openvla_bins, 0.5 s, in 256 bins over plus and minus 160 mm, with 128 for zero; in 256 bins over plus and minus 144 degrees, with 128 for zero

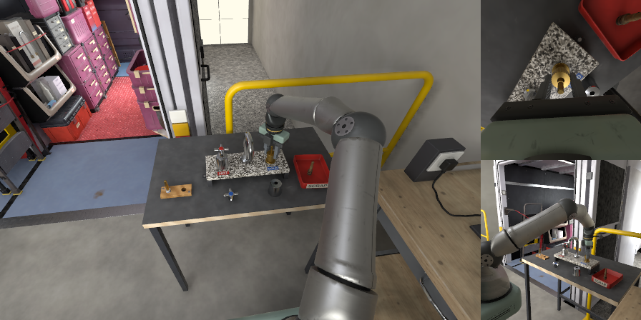R 127 -28 936, 0 72 70, 76 45 -47, 35. Base. Head -8 44. Camera 736, 0 -72 -70

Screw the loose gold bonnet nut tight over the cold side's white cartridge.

128 128 128 128 168 167 0 128 128 128 128 128
